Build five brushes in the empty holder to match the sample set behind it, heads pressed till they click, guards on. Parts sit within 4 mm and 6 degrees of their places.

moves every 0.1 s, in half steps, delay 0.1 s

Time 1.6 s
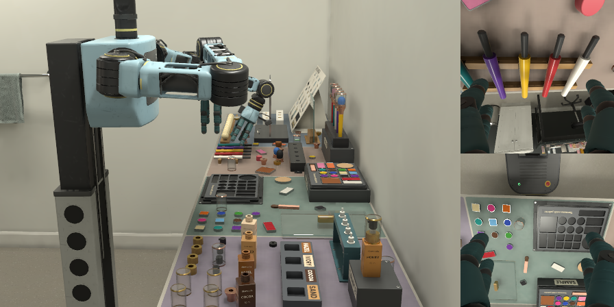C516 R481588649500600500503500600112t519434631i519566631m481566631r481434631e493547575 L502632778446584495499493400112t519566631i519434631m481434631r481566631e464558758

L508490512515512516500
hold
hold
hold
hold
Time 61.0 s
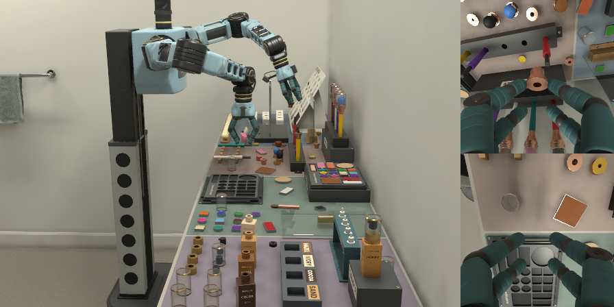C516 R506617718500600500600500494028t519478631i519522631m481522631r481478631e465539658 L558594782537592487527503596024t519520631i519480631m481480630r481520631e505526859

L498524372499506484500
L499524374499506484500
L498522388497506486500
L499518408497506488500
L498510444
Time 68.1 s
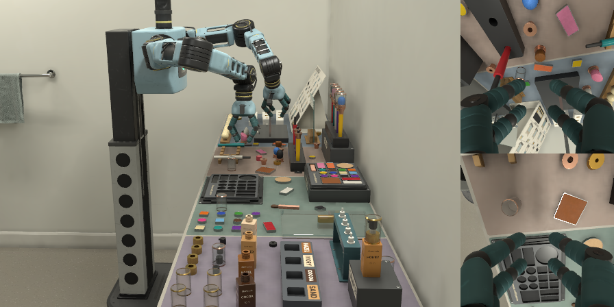C516 R506616720499600496599500484027t519479631i519521631m481522631r481479631e469538661 L541607789517587547405502531027t519522630i519478631m481478631r481522631e510533831

hold
hold
R498500504
R498500506
R498500506
hold
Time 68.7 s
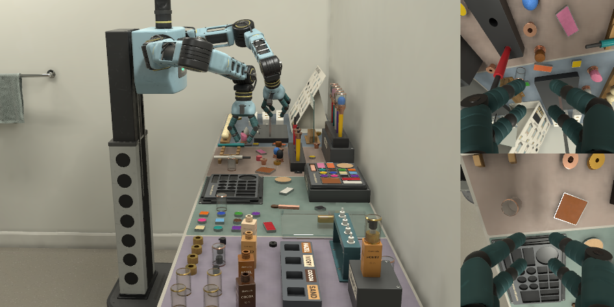C516 R506616721499600496599500484027t519479631i519521631m481522631r481479631e469538661 L541607788517587547405502531027t519522630i519478631m481478631r481522631e510533831

hold
hold
R499496510492514501500 L487504515500484500500
R497494516486528503500 L476508526500468500500
R498494524482538505500 L466510535502456500500
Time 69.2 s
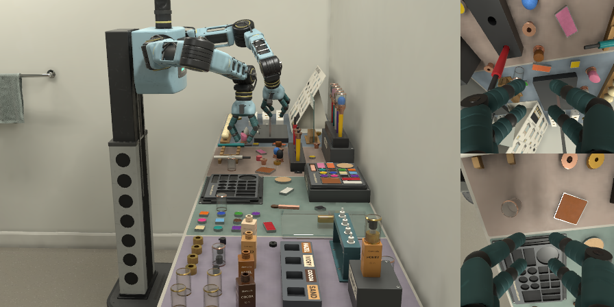C516 R506616721498600494598500480027t519479631i519521631m481522631r481479631e470538662 L540607789514587547404502526027t519522630i519478631m481478631r481522631e510533832

R498494526481540509500 L462512535502452500500
R498496526481542509500 L460512533504452500500e501508514
R498496526483542511500 L458512531504452500500e501506514
R496498524483542511500 L458510527504452502500
R496498524483542513500 L456510525504452502500
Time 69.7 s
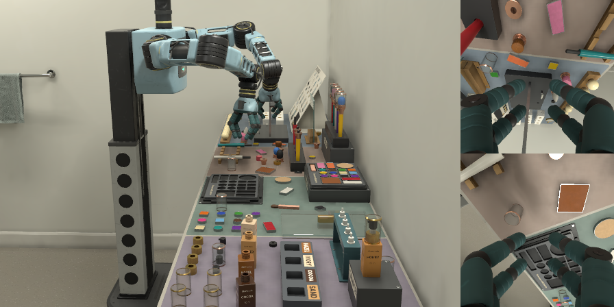C516 R506615727486597481586502449027t519479631i519521631m481522631r481479631e483537672 L531610797495586551401502488027t519522630i519478631m481478631r481522631e510535836

R496500526485542513500 L456510525504452502500
R498500526485542513500e535504543 L456510523504452502500
R498500528487542513500e531506540 L455510521504450504500
R496502528487542515500e529506540 L455508519504450504500
R494502529487542515500 L455508517504452504500
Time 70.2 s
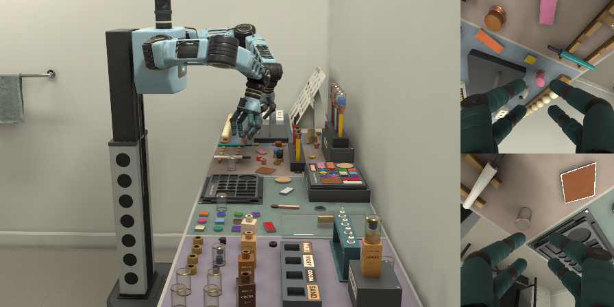C516 R505616732471593478567503426027t519479631i519521631m481522631r481479631e489538679 L522612801477584549410501456027t519522630i519478631m481478631r481522631e510537840

R494504531487542515500 L455508517504452506500
R494506533489542515500 L455508517504452506500
R495508535491542517500 L455508515504452506500
R493512537491542517500e513516519 L455508513504452506500e494508531
R493514539491542517500e516524533 L457508513505452508500
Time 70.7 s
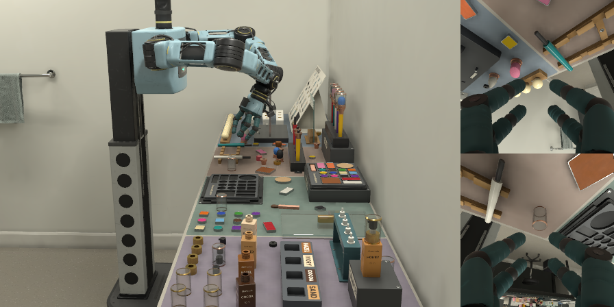C516 R504617738453587482540503409027t519479631i519521631m481522631r481479631e494541686 L512614804458582540431500427027t519522630i519478631m481478631r481522631e510540848

R493520543491542519500 L459508515505452510500
R494524549493542519500 L461506515505452510500
R494534555496540520500 L461508515505452510500
R494540559495540518500 L463506515503454510500
R494546557497536518500 L467506514503454510500
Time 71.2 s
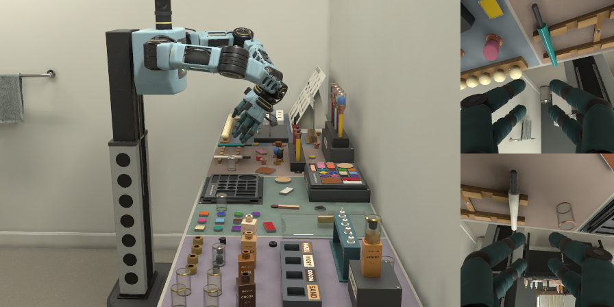C516 R503622749437578494510501401027t519479631i519521631m481522631r481479631e497547693 L504616807441577525461500408027t519522630i519478631m481478631r481522631e508542856

R494548553499530514500 L471506516503454510500
R495534535501518510500 L475506516503458510500
R495518518500508504500 L481504513501466510500
L489502509500478506500
hold
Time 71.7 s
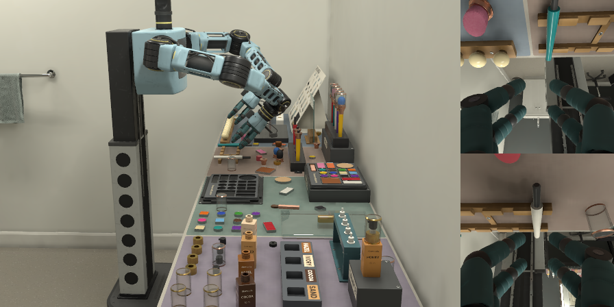C516 R502629758430572504494500400027t519479631i519521631m481522631r481479631e498556700 L498617810431572506491500400027t519522630i519478631m481478631r481522631e504545867

L496500500
hold
hold
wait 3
R498500496 L498500496
hold
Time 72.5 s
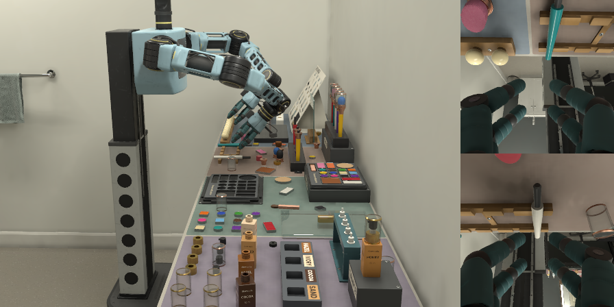C516 R502630758431572504494500400027t519479631i519521631m481522631r481479631e498556700 L498617810431572504494500400027t519522630i519478631m481478631r481522631e503545869

hold
R498498498
hold
hold
R474510502
R452522504500502500500
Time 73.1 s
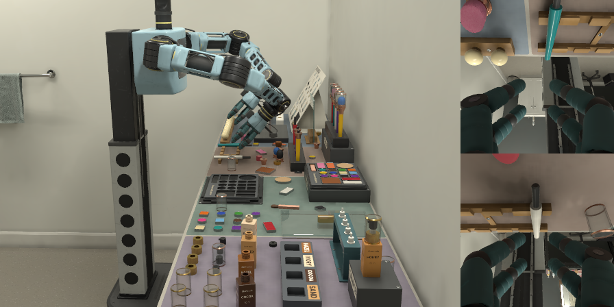C516 R502629757431572504494500400027t519479631i519521631m481522631r481479631e498556700 L498617810431572504494500400027t519522630i519478631m481478631r481522631e503545868

R444534504
R452542504
R470548502e497520508
R486548501
R496534500
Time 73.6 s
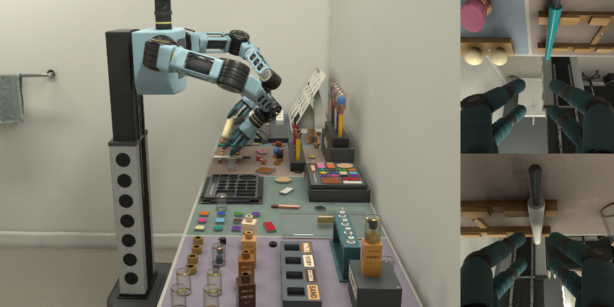C516 R493637758431572505493500400027t519479631i519521631m481522631r481479631e497560698 L498617810431572504494500400027t519522630i519478631m481478631r481522631e503545868

hold
R498504498
Rt500506500i500494500m500494500r500505500
hold
Rt500506500i500494500m500494500r500505500
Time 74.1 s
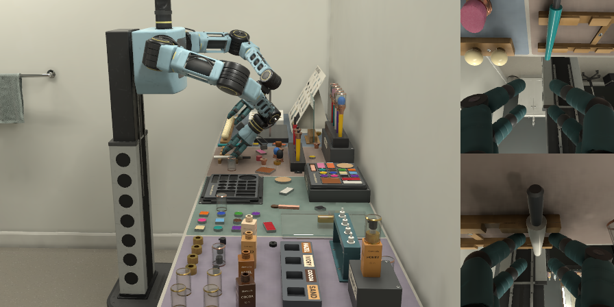C516 R493641758431572505493500400022t519481631i519519631m481520632r481480631e497561700 L498617810431572504494500400027t519522630i519478631m481478631r481522631e503545868

Rt500502499i500497499m500497499r500503499
Rt500506498i500492497m500492497r500508497
Rt500501500i500499500m500498500r500502500
Ri500499500m500499500
Rt500503499i500495498m500497499r500502499
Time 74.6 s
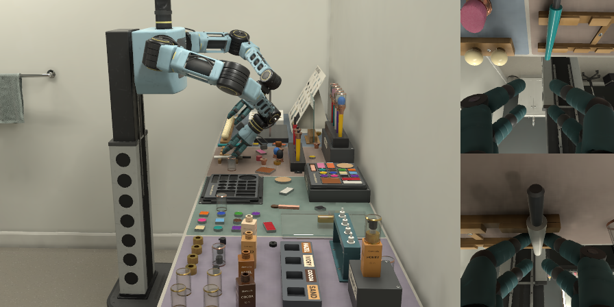C516 R493641758431572505493500400012t519486631i519514631m481512630r481487630e497561700 L498617810431572504494500400027t519522630i519478631m481478631r481522631e503545868

Rt500505498i500491497m500493498r500506498
Rt500504498i500494498m500496498r500504498
Rr500502500
R498488500500498498500t500503499i500496499m500501500r500499500
R498466500500496498500t500502500m500502501r500498501
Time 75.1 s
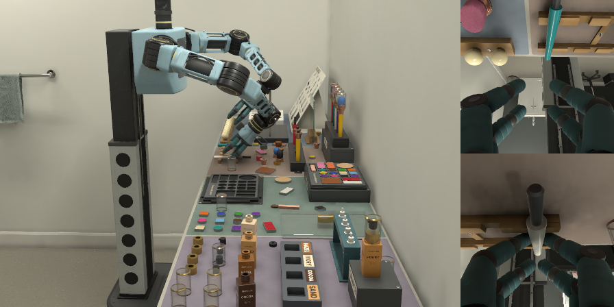C516 R493641758431572505493500400011t519486631i519514631m481508629r481490629e497561700 L498617810431572504494500400027t519522630i519478631m481478631r481522631e503545868

R498454500500488496500t500503500m500501501r500499501
R498460500500476494500t500503499
R498470500501466492500i500496499
R500478500501458490500t500502499i500497499m500501500r500499500
R500478500503454488500r500498500
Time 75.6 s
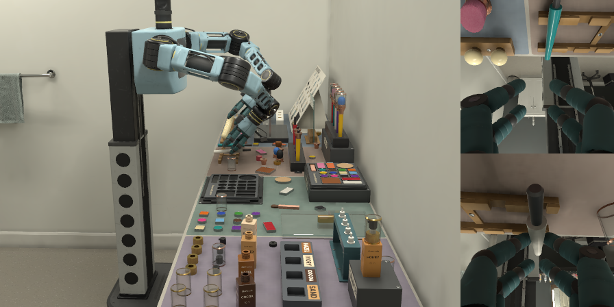C516 R493634758433574497505500400012t519486631i519514631m481510630r481489630e498557700 L498617810431572504494500400027t519522630i519478631m481478631r481522631e503545868

R500480500503454488500t500501500i500498500m500502501
R500482500503454490500m500502501
R502484498505454490500e510478529
R502484498505452490500i500498499
R504484498507454489500m500501500r500499500
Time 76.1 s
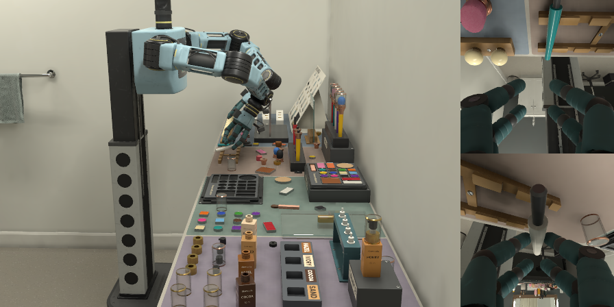C516 R494630758444580478538501408013t519486631i519515632m481512630r481487630e500552706 L498617810431572504494500400027t519522630i519478631m481478631r481522631e503545868

R504484498507454489500
R504486496509454491500
R504486494509454491500
R504486494509454491500
R506488496510454493500
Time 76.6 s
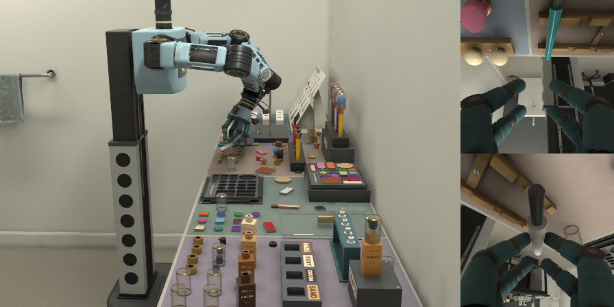C516 R495627757461585466568502427013t519486631i519515631m481512630r481486630e501548708 L498617810431572504494500400027t519522630i519478631m481478631r481522631e503545868

R506488496510454493500t500501500
R506488496512454495500e502476500
R506488494512454495500
R506490494512454497500
R506490494512454497500
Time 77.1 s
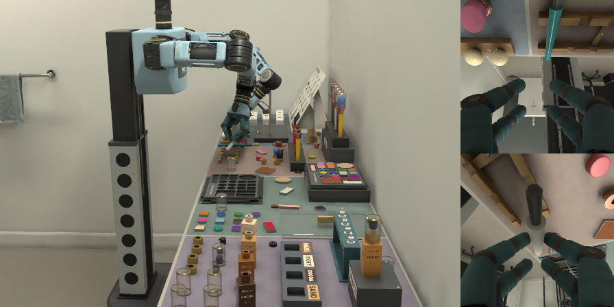C516 R497625756478590462589503454013t519486631i519515631m481512630r481486630e501543708 L498618810431572504494500400027t519522630i519478631m481478631r481522631e503545868

R506490494512454499500
R508490493512454499500
R508490495512454499500
R508490495512454501500
R506490494510454501500
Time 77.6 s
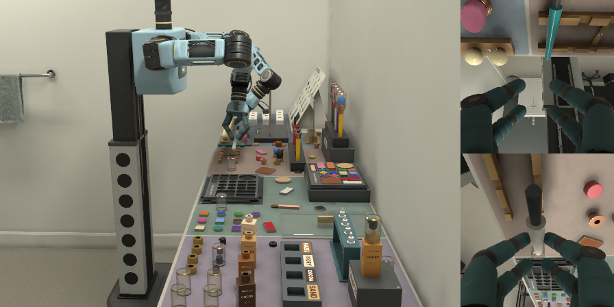C516 R500623755492593465599504488013t519486632i519515631m481512630r481486630e501540705 L498617810431572504494500400027t519522630i519478631m481478631r481522631e503545868

R508492493510454503500
R508492493510454503500e492486479
R508492495510454503500e492484479 Le500496496
R508490495510454505500e492484477
R508490495510452505500
